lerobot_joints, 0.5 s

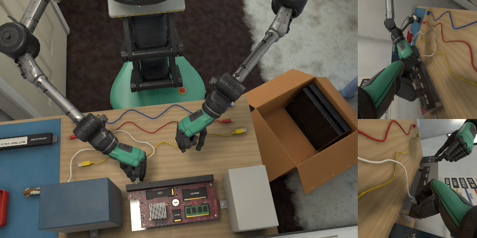R joints 81 39 -84 78 93 -29 -71, 676 -87 57, 66 1 -75, 4 100 5, 2, tips 16 35 123, 16 59 126, 7 45 63, -10 43 56, -22 42 51. L joints 98 47 -97 93 99 -31 -61, 620 84 117, 59 -4 -80, 0 100 -5, 17, tips 15 -25 124, 15 -69 125, 7 -43 74, -10 -40 66, -21 -39 59. Torso joints 226. Base. Camera 883 12 1004, -37 5 -93, 13 99 0
{"right_j1.pos": 81.3, "right_j2.pos": 38.5, "right_j3.pos": -83.7, "right_j4.pos": 78.1, "right_j5.pos": 92.6, "right_j6.pos": -28.9, "right_j7.pos": -71.0, "right_grip.pos": 2, "right_thumb_x.pos": 15.6, "right_thumb_y.pos": 34.8, "right_thumb_z.pos": 123.4, "right_index_x.pos": 16.4, "right_index_y.pos": 58.7, "right_index_z.pos": 126.4, "right_middle_x.pos": 6.6, "right_middle_y.pos": 45.2, "right_middle_z.pos": 62.6, "right_ring_x.pos": -10.0, "right_ring_y.pos": 43.4, "right_ring_z.pos": 55.7, "right_little_x.pos": -21.8, "right_little_y.pos": 41.5, "right_little_z.pos": 51.2, "left_j1.pos": 98.0, "left_j2.pos": 46.5, "left_j3.pos": -96.9, "left_j4.pos": 93.2, "left_j5.pos": 99.1, "left_j6.pos": -31.3, "left_j7.pos": -60.9, "left_grip.pos": 17, "left_thumb_x.pos": 15.0, "left_thumb_y.pos": -24.7, "left_thumb_z.pos": 124.5, "left_index_x.pos": 14.9, "left_index_y.pos": -69.1, "left_index_z.pos": 125.3, "left_middle_x.pos": 6.7, "left_middle_y.pos": -43.4, "left_middle_z.pos": 74.0, "left_ring_x.pos": -9.7, "left_ring_y.pos": -40.1, "left_ring_z.pos": 65.6, "left_little_x.pos": -21.4, "left_little_y.pos": -38.9, "left_little_z.pos": 59.5, "t1.pos": 226.1, "forward.pos": 0.0, "left.pos": 0.0, "turn_left.pos": 0.0}

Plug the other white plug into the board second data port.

{"right_j1.pos": 81.0, "right_j2.pos": 37.2, "right_j3.pos": -82.8, "right_j4.pos": 75.3, "right_j5.pos": 93.9, "right_j6.pos": -29.3, "right_j7.pos": -73.4, "right_grip.pos": 0, "right_thumb_x.pos": 16.6, "right_thumb_y.pos": 63.9, "right_thumb_z.pos": 110.1, "right_index_x.pos": 22.2, "right_index_y.pos": 25.2, "right_index_z.pos": 109.0, "right_middle_x.pos": 6.6, "right_middle_y.pos": 45.2, "right_middle_z.pos": 62.5, "right_ring_x.pos": -10.1, "right_ring_y.pos": 43.7, "right_ring_z.pos": 55.4, "right_little_x.pos": -21.2, "right_little_y.pos": 40.7, "right_little_z.pos": 51.5, "left_j1.pos": 97.7, "left_j2.pos": 46.2, "left_j3.pos": -96.7, "left_j4.pos": 92.6, "left_j5.pos": 99.6, "left_j6.pos": -31.4, "left_j7.pos": -61.4, "left_grip.pos": 17, "left_thumb_x.pos": 15.0, "left_thumb_y.pos": -24.8, "left_thumb_z.pos": 124.5, "left_index_x.pos": 14.5, "left_index_y.pos": -68.6, "left_index_z.pos": 125.0, "left_middle_x.pos": 6.6, "left_middle_y.pos": -43.5, "left_middle_z.pos": 74.2, "left_ring_x.pos": -9.7, "left_ring_y.pos": -40.5, "left_ring_z.pos": 65.2, "left_little_x.pos": -21.2, "left_little_y.pos": -38.9, "left_little_z.pos": 59.5, "t1.pos": 226.0, "forward.pos": 0.1, "left.pos": 0.0, "turn_left.pos": 0.0}
